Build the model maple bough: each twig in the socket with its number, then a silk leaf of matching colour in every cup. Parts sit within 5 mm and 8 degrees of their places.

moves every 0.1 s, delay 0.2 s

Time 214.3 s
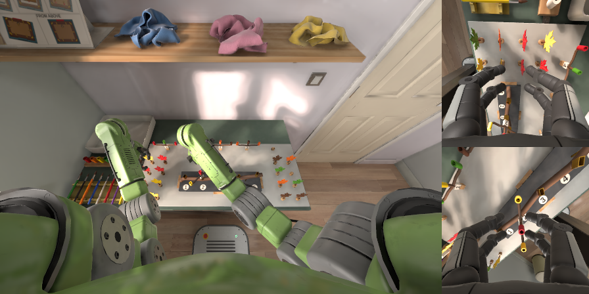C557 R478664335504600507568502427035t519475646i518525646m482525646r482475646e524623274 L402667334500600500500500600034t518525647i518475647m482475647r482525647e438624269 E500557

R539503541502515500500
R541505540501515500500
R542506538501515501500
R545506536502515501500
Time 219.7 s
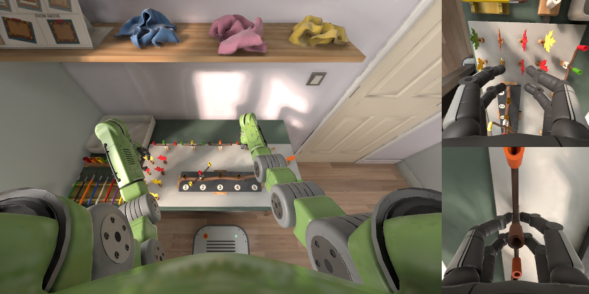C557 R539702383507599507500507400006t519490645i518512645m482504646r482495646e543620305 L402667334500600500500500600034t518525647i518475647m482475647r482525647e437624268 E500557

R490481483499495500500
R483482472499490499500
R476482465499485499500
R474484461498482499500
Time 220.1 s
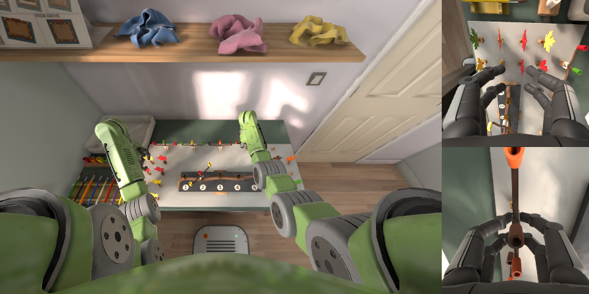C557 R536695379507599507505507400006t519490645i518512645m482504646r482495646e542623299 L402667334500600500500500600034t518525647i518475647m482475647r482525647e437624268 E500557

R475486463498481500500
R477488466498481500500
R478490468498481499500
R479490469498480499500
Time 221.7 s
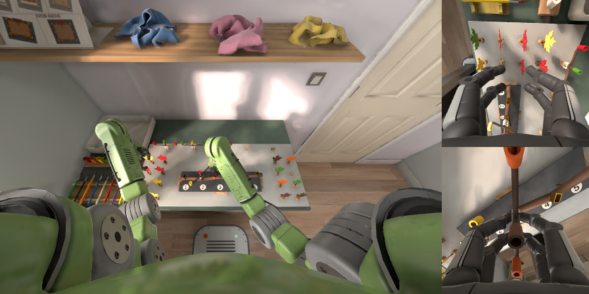C557 R498677326504600507587500451006t519490645i518512645m482504646r482495646e538633261 L402667334500600500500500600034t518525647i518475647m482475647r482525647e437624269 E500557

hold
R501501499
hold
hold
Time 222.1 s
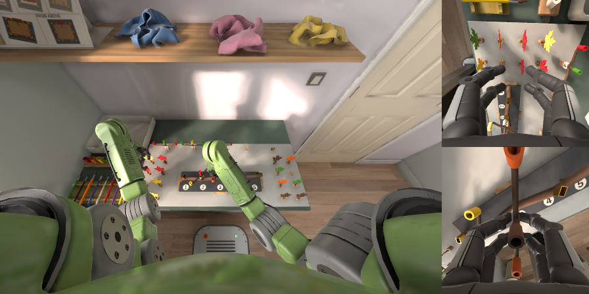C557 R497679324503600506588500453006t519490645i518512645m482504646r482495646e539633259 L402667334500600500500500600034t518525647i518475647m482475647r482525647e437624268 E500557

hold
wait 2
R502500500
hold
hold
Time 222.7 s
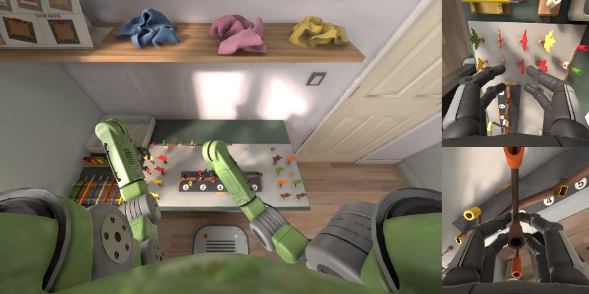C557 R496679324503600506588500452006t519490645i518512645m482504646r482495646e539634259 L402667334500600500500500600034t518525647i518475647m482475647r482525647e437624269 E500557

hold
R500503499500499499500
R499507499500498499500
R499509499
R500508500
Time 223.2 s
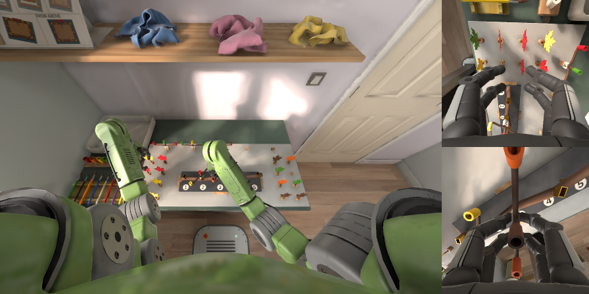C557 R497679324504600506588500453006t519490645i518512645m482504646r482495646e538634259 L402667334500600500500500600034t518525647i518475647m482475647r482525647e437624268 E500557

R501507499
R502507499
R502508498
R502508498
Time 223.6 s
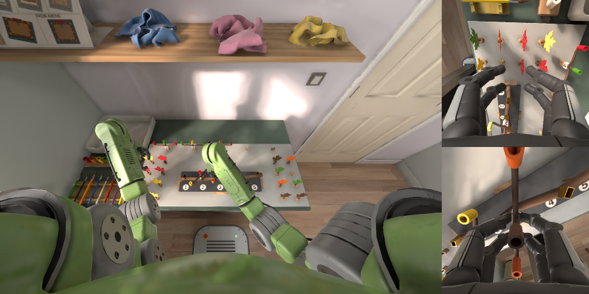C557 R496683324504600506589499454006t519490645i518512645m482504646r482495646e538635259 L402667334500600500500500600034t518525647i518475647m482475647r482525647e438624268 E500557

hold
hold
R503506498
hold
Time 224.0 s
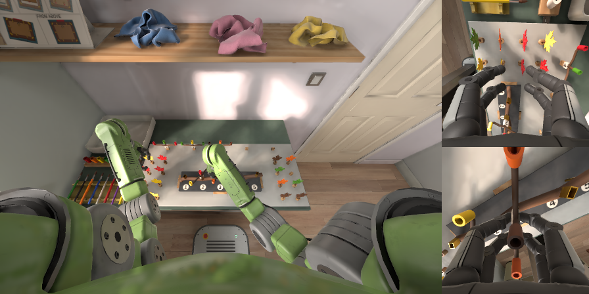C557 R496685325504600507589500454006t519490645i518512645m482504646r482495646e539635259 L402667334500600500500500600034t518525647i518475647m482475647r482525647e437624269 E500557

R502505498t500520490i500471484m500469480r500530481
R501502498t500507497i500489496m500489495r500511495
R501500498500500500500t500499500i500500501m500501500r500499500
R501500498t500499500i500501500m500501500
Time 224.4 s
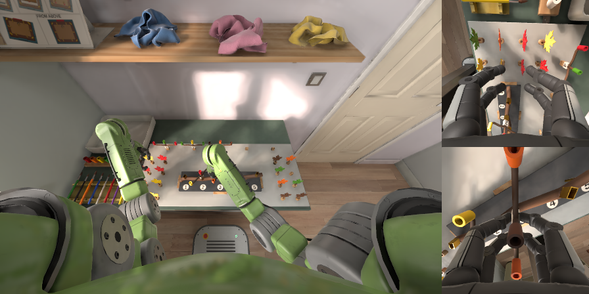C557 R496685325504600507589500454006t519490645i518512645m482504646r482494646e539635259 L402667334500600500500500600034t518525647i518475647m482475647r482525647e437624269 E500557

Rt500499500i500501500m500501500r500499500
R501502499t500498499i500502499m500502499r500499499
R501503499t500494500i500505500m500506500r500494500
R501506498499501501500t500486500i500513500m500517500r500486500
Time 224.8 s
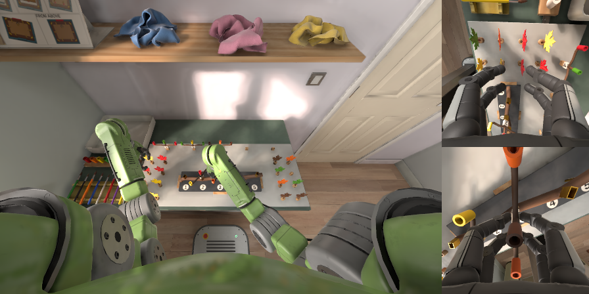C557 R496685324504600507589500454011t519488646i518515646m482506647r482492647e539635258 L402667334500600500500500600034t518525647i518475647m482475647r482525647e437624268 E500557

R500509498498503502500t500483501i500517501m500521500r500480500
R499510498496504502500t500489501i500512501r500484500
R499509498496505503500i500505501
R499508497497504502500i500499500
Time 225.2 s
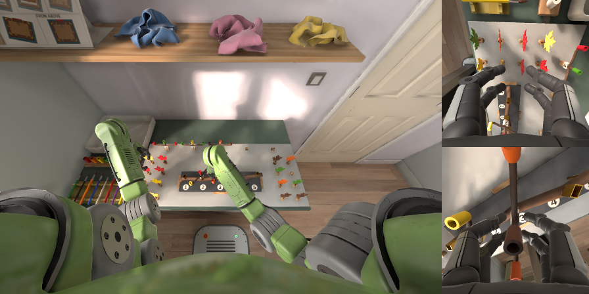C557 R496687324503600506588500452034t519475646i518525646m482519647r482481647e539636259 L402667334500600500500500600034t518525647i518475647m482475647r482525647e437624269 E500557

R500507497498503502500m500502500
R501507498i500499500
R502507499
R502508499500500500500
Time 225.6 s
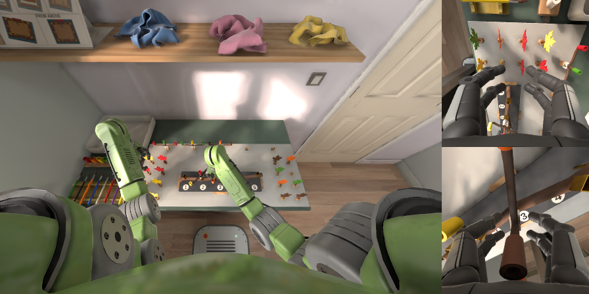C557 R495691323501600501585500447043t519470647i518529647m482528647r482471647e539637259 L402667334500600500500500600034t518525647i518475647m482475647r482525647e437624268 E500557

R503511498
R503514497
R503516497
R503516498
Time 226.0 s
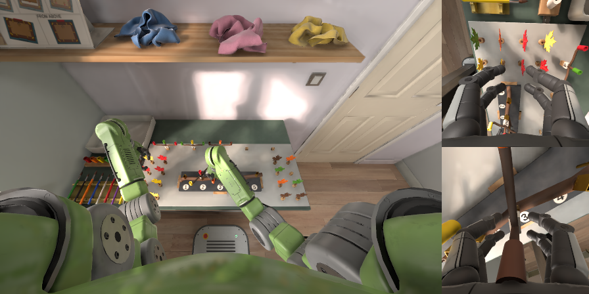C557 R495693324500600502585501447043t519470647i518529647m482529647r482471647e539637260 L402667335500600500500500600034t518525647i518475647m482475647r482525647e437624269 E500557

R504515497
R505516496
R505519495
R505519495
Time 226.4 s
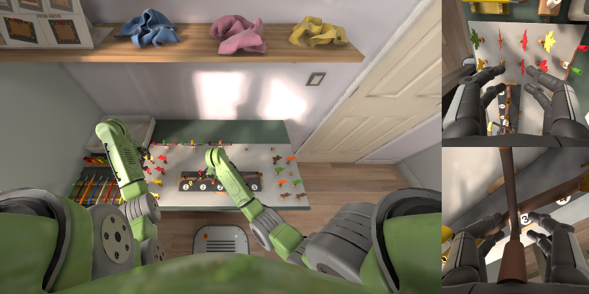C557 R495695324500600502585501447043t519470647i518529647m482529647r482471647e539638260 L402667335500600500500500600034t518525647i518475647m482475647r482525647e437624269 E500557

hold
hold
R505514496497500500500t500503500i500497500m500497500r500503500 L502495504
R504509497498500500500t500504499i500494499m500495499r500505499 L503489508
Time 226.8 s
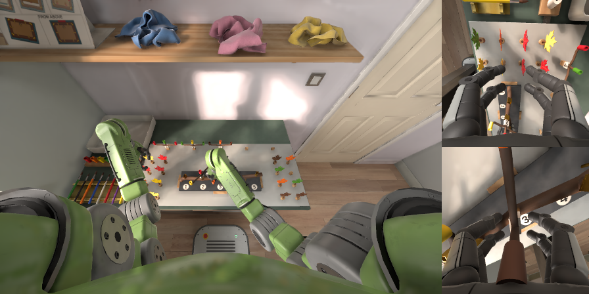C557 R495696325500600504585502447043t519470647i518529647m482529647r482471647e539638260 L402667335500600500500500600034t518525647i518475647m482475647r482525647e437624270 E500557

R503504498499500500500t500514496i500481494m500481494r500519494 L506488521501500501500
R502498499t500503499i500497499m500497499r500503499 L509491534502500502500
R501491500499500501500t500511497i500485496m500486496r500514496 L512493545502500503500
R500483500500500501500t500495502i500508503m500508503r500492503 L513495551502500504500
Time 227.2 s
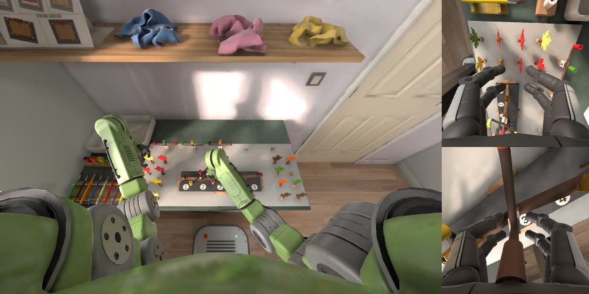C557 R496695324501600505585502447031t519476646i518523646m482523645r482477645e540638259 L403663338500600501500499600034t518525647i518475647m482475647r482525647e437622272 E500557

R500471499 L513497553503500504500
R501461498i500510503 L514500552504500504500
R502451499500502500500 L514506551505500505500
R504447500500505501500 L513513549505500505500
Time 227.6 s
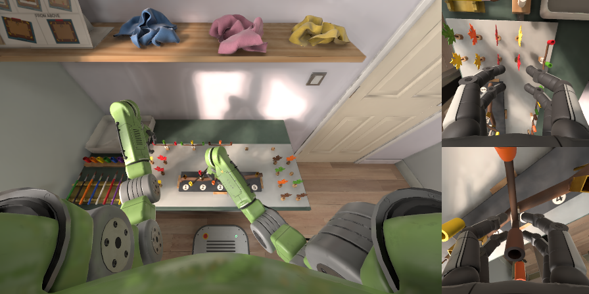C557 R495689323500600504585502447027t519478646i518520646m482521645r482480645e540637257 L407662358495600503500497600034t518525647i518475647m482475647r482525647e436619285 E500557

R511454504500509501500 L511525541504500504500
R521465508500512501500 L509536532504500504500
R532477512500516502500e507486503 L506547519504500504500
R539485514500518503500e510488499 L504552509504500504500
